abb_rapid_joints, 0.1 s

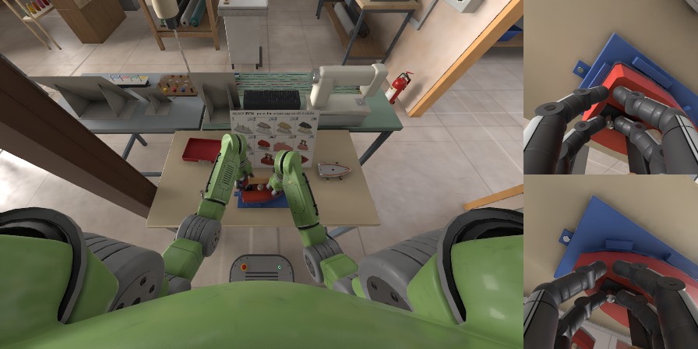R joints -18 -10 28 94 132 133 26, 441 -71 90, 9 6 -99, -55 83 0, 4, tips 18 -11 147, 18 9 147, -18 13 148, -18 -13 147. L joints -14 -11 57 55 136 133 -90, 467 82 90, -9 -6 -99, 55 -83 0, 3, tips 18 9 147, 18 -10 147, -18 -12 148, -18 12 147. Torso joints 840. Base. Head 0 60. Camera 99 0 820, 50 0 -87, 0 -100 0
T_ROB_R: MoveAbsJ [-18.3,-9.9,27.5,94.1,132.3,133.5,25.9], vmax, fine, tool0;
T_ROB_R: g_MoveTo 4.3;
T_ROB_R: Set_thumb [18.4,-11.0,146.9];
T_ROB_R: Set_index [18.4,9.3,147.0];
T_ROB_R: Set_middle [-18.4,13.2,147.9];
T_ROB_R: Set_ring [-18.4,-12.6,147.5];
T_ROB_L: MoveAbsJ [-13.8,-10.6,56.6,54.5,136.1,132.5,-90.3], vmax, fine, tool0;
T_ROB_L: g_MoveTo 3.0;
T_ROB_L: Set_thumb [18.4,9.3,146.5];
T_ROB_L: Set_index [18.4,-9.7,146.7];
T_ROB_L: Set_middle [-18.4,-12.1,147.5];
T_ROB_L: Set_ring [-18.4,11.8,147.3];
Set_torso [840.0];
Set_base [0.0,0.0,0.0];
Set_head [0.0,60.1];

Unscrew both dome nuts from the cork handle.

T_ROB_R: MoveAbsJ [-18.2,-9.8,27.6,93.8,132.4,133.4,24.9], vmax, fine, tool0;
T_ROB_R: g_MoveTo 0.0;
T_ROB_R: Set_thumb [18.4,-5.4,146.8];
T_ROB_R: Set_index [18.4,4.8,146.5];
T_ROB_R: Set_middle [-18.4,6.9,146.7];
T_ROB_R: Set_ring [-18.4,-12.3,146.1];
T_ROB_L: MoveAbsJ [-13.8,-10.7,56.5,54.8,136.2,132.5,-89.3], vmax, fine, tool0;
T_ROB_L: g_MoveTo 0.0;
T_ROB_L: Set_thumb [18.4,5.8,146.5];
T_ROB_L: Set_index [18.4,-5.9,146.7];
T_ROB_L: Set_middle [-18.4,-10.7,146.4];
T_ROB_L: Set_ring [-18.4,6.1,146.4];
Set_base [-0.2,-0.2,0.0];
Set_head [0.1,60.0];
